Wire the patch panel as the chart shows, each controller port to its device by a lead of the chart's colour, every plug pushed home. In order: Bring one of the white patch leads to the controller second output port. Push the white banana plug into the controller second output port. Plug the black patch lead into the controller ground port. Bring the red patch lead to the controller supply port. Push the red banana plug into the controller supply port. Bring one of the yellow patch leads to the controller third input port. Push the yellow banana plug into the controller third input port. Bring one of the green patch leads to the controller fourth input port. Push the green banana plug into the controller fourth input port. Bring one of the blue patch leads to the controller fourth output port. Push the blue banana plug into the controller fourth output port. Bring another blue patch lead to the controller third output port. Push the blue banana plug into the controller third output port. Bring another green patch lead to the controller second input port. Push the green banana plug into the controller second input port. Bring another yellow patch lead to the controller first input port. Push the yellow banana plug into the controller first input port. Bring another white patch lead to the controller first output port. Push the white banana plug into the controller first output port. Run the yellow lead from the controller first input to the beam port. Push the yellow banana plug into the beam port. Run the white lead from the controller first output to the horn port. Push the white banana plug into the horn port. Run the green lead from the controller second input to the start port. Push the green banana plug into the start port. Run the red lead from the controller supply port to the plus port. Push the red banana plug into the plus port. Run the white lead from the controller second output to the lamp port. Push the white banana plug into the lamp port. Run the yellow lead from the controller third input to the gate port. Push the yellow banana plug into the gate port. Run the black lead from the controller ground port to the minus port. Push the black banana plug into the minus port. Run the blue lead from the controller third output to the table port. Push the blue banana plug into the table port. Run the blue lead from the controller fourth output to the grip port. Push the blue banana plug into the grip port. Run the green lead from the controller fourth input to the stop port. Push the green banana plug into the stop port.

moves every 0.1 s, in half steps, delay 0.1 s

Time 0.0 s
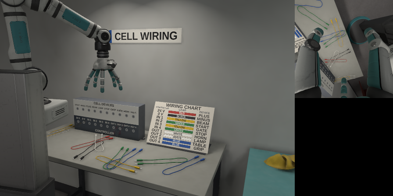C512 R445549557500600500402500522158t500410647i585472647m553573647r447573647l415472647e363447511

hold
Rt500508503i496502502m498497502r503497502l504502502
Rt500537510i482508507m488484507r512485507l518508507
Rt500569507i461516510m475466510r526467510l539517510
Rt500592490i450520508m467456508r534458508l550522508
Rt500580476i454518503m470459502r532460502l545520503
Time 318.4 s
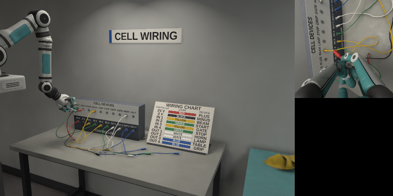C512 R378606654552570548418558504016t500528597i504496642m493489622r493503643l474492609e344461620

R510534601500446500500
R519540588501460502500
R522536566501476502500
R522526544
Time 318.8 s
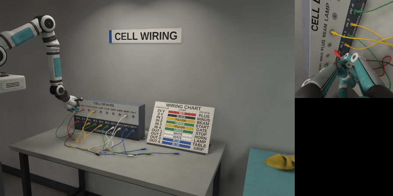C512 R379612674533571563422558476017t500528598i504496642m493489622r493503643l474492609e349467621

R513514521
R504506505
hold
hold
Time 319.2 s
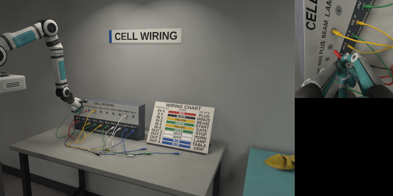C512 R381616680530571564423557473017t500528598i504496642m493489622r493503643l474492609e350472623

hold
R504498505
R505496511
R506496513
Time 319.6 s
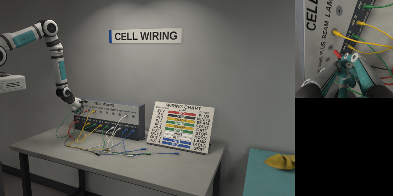C512 R382616681530571564423557473017t500528598i504496642m493489622r493503643l474492609e350472623

R505498509
R504498505
R503498503
R505500503
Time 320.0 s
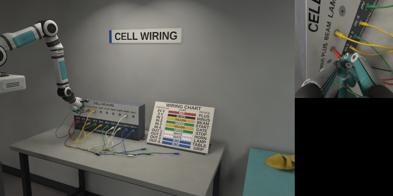C512 R383616684530571564423557473017t500528598i504496642m493489622r493503643l474492609e350472624

R509500501
R511496507
R509494514
R507492517
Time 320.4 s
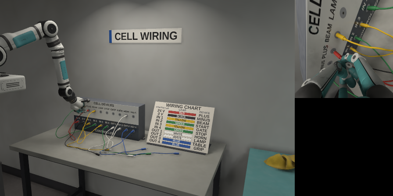C512 R384616685530571564423557473016t500528598i504497642m493489622r494504643l474492609e350473624

R507494515
R509492514
R510494514i490503493r507491493
R509496516i489502492r507490492
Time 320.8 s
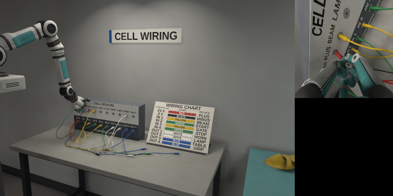C512 R385615687530571563422557473017t500528599i505500642m493489621r495506643l474492609e350473624

R507498517i489502492
hold
Ri489503492r507490492
R507496508
